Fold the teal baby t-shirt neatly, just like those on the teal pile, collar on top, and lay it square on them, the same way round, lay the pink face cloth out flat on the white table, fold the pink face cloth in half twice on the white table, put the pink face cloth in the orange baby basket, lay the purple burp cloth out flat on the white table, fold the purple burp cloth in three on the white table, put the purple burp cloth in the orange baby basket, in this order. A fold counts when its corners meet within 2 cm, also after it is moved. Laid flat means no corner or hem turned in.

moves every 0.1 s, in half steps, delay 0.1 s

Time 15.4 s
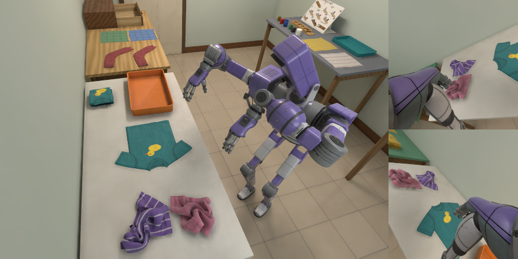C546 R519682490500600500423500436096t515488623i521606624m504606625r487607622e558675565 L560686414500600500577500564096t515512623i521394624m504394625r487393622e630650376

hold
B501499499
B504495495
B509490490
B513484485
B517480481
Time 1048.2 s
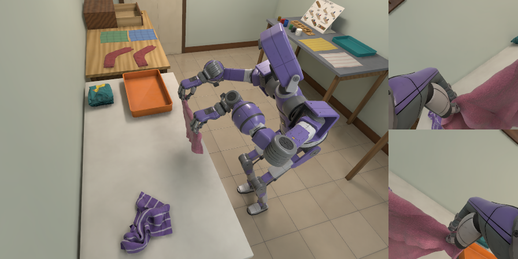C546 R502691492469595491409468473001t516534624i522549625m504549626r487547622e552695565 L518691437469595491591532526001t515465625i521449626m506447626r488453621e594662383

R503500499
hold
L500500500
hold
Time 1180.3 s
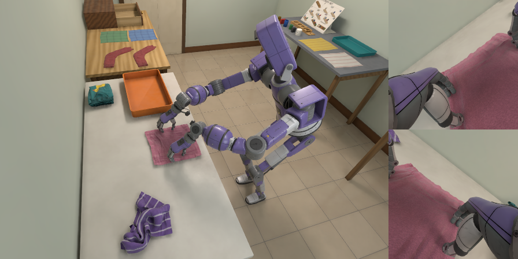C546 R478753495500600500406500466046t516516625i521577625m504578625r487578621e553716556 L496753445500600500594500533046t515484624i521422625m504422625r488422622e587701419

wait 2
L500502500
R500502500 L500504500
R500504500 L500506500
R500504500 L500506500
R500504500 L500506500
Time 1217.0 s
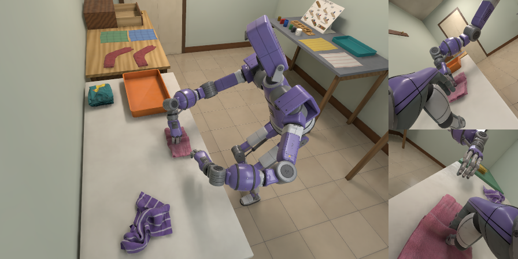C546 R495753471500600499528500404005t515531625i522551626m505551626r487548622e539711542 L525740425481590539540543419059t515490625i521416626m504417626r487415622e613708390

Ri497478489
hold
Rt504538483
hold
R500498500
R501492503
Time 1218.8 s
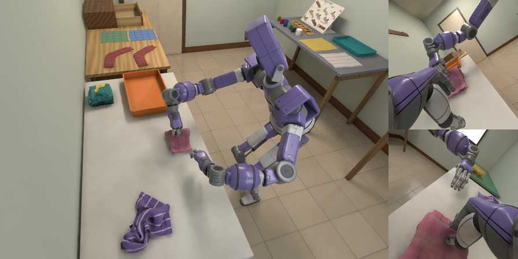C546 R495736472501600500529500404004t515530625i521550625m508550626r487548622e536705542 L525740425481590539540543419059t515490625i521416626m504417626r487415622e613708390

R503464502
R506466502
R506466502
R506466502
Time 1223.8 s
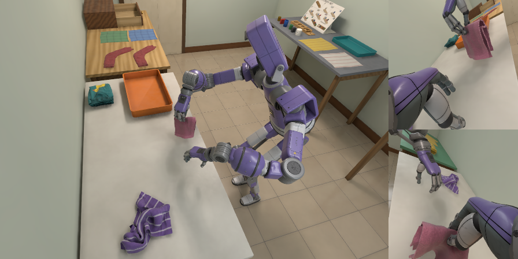C546 R502715478500600500454500411003t511531624i521549625m508550626r487549623e537706558 L520735423488599508585514450059t515490625i521416626m504417626r487415622e616697385

R502500511499532502500 L491502496500476500500
R502500511499530502500 L491500496500476500500e501494498
R502502511499530502500 L492500495500478500500
R501502513498530503500 L493500493501478503500
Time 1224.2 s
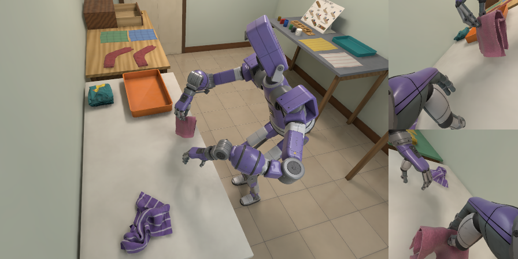C546 R502715480499600499436498423003t510531624i521548625m509550626r487549623e537708559 L518735422487599506592514465059t515490625i521416626m504417626r487415622e616697385

R501502513498530503500 L492500495501478503500
R501500513498530503500 L492500495501476503500
R502500516498530503500 L491500496501476503500
R502502516498530503500 L492500495501478503500
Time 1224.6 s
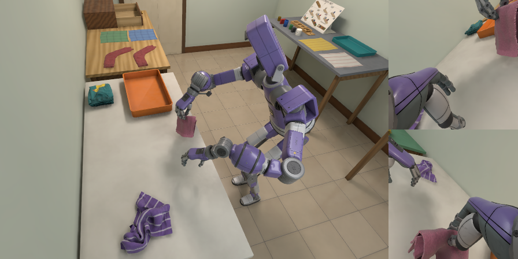C546 R502715483496600498421495439003t509531624i521548625m509550626r487549623e538709560 L516735420485599504597516481059t515490625i521416626m504417626r487415622e616697386

R502504516498532503500t510537484 L490500493499478504500
R500502514497530505500 L490500493499476504500
R501502513497526505500 L492500495499478504500
R501502513499524504500 L493500496499482504500
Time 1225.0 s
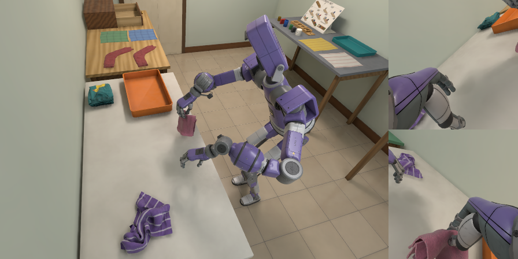C546 R502716486493600497410492458002t508532624i521547625m509551627r487550623e539711560 L514735419482598501598518497059t515490625i521416626m504417626r487415622e615699386

R501502510501518503500 L495502497499488502500
R499500504499512502500 L497500498499490502500
R501500503500506500500t511537484
Rr502492496
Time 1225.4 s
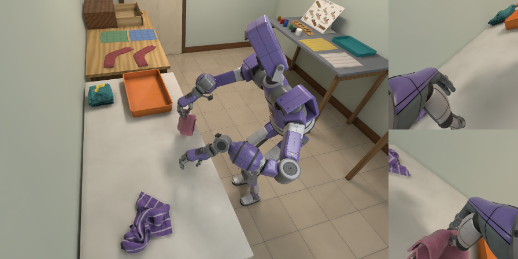C546 R502716488490599497405489471002t508532624i521547625m509551627r487550623e540712560 L513735418480598499598520507059t515490625i521416626m504417626r487415622e614701387

R500500500
hold
hold
hold
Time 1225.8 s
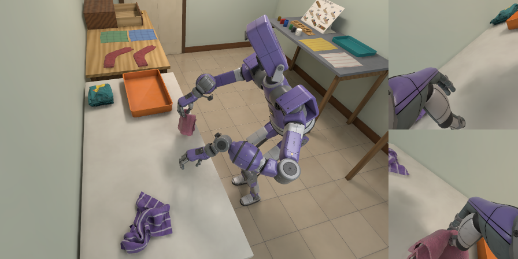C546 R502716488490599497405490472002t508532624i521547625m509551627r487549623e540712559 L513735418479598499598521508059t515490625i521416626m504417626r487415622e614701387

hold
hold
hold
R500500500499502502500 B497500500
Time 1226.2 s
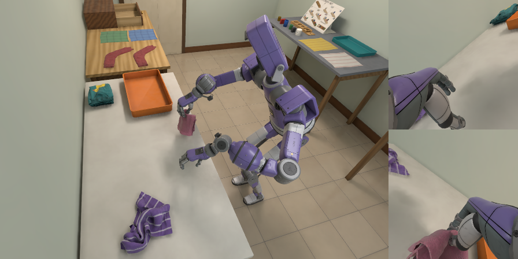C546 R502716488490599498405490472002t508532624i521547625m509551627r487549623e540712559 L513735418479598499598521508059t515490625i521416626m504417626r487415622e614701387

B487502500
R502500501500500500500 B471505500
B456507500
L507496500 B447508500
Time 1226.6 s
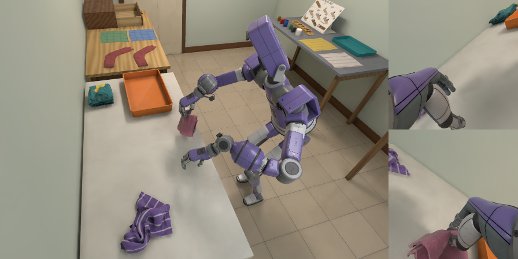C546 R507717489490599497405490472002t508532624i521547625m509551627r487549623e545712560 L517735419480598499598520508059t515490625i521416626m504417626r487415622e619701388

B448508500
B455507500
B468505500
B484503500
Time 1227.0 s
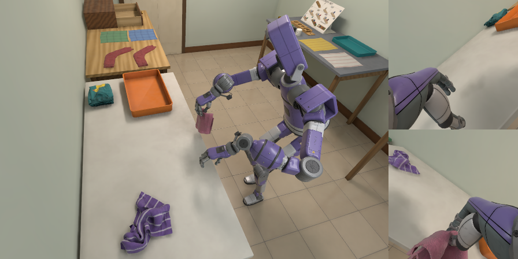C546 R529716492489599497405489472002t508532624i521547625m509551627r487549623e566712563 L539735422479598499597521508059t515490625i521416626m504417626r487415622e640701391

R496502499
hold
hold
hold
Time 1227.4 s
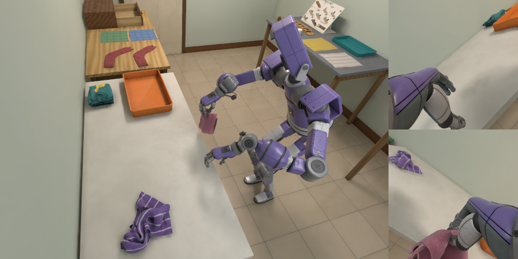C546 R532716492490599497405489472002t508532624i521547625m509551627r487549623e570712563 L543735422479598499598521508059t515490625i521416626m504417626r487415622e644701391

hold
hold
hold
hold
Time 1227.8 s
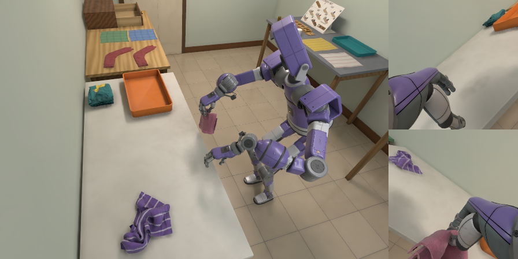C546 R533716492490599497405489472002t508532624i521547625m509551627r487549623e570712563 L543735422479598499598521508059t515490625i521416626m504417626r487415622e644701391

hold
hold
hold
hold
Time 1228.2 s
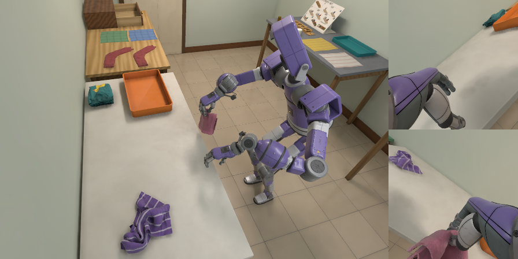C546 R533716492490599497405489472002t508532624i521547625m509551627r487549623e570712563 L543735422479598499598521508059t515490625i521416626m504417626r487415622e644701391

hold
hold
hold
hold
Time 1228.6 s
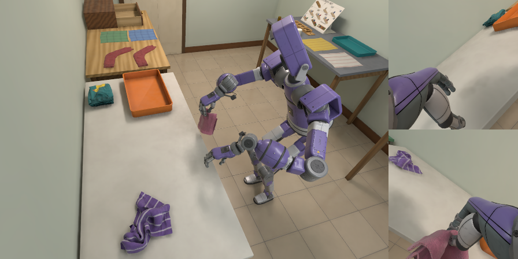C546 R533716492490599497405489472002t508532624i521547625m509551627r487549623e570712563 L543735422479598499598521508059t515490625i521416626m504417626r487415622e644701391

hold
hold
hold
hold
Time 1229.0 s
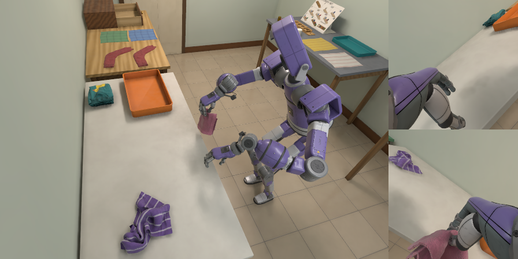C546 R533716492490599497405489472002t508532624i521547625m509551627r487549623e570712563 L543735422479598499598521508059t515490625i521416626m504417626r487415622e644701391

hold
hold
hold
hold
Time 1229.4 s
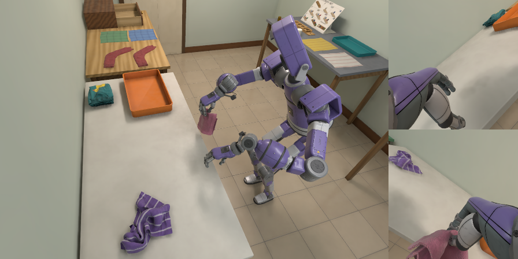C546 R533716492490599497405489472002t508532624i521547625m509551627r487549623e570712563 L543735422479598499598521508059t515490625i521416626m504417626r487415622e644701391

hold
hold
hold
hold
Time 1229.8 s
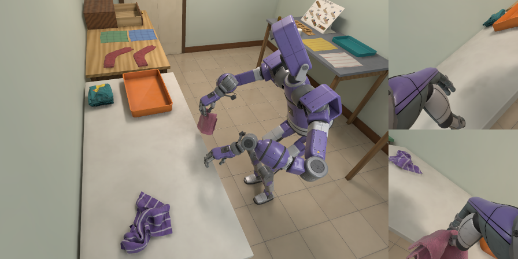C546 R533716492490599497405489472002t508532624i521547625m509551627r487549623e570712563 L543735422479598499598521508059t515490625i521416626m504417626r487415622e644701391

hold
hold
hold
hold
